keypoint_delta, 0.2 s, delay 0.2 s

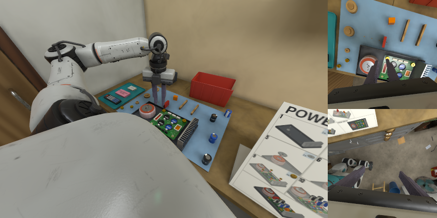R 396 224 -324, 0 100 0, 54 0 -84, 128. L -22 344 437, 0 100 0, 97 0 -24, 27. Base. Head 58 42. Camera 440, 0 67 74, 100 0 0

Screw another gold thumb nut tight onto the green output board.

R500500500 L469489510501499515498499485 B500500500 E499500
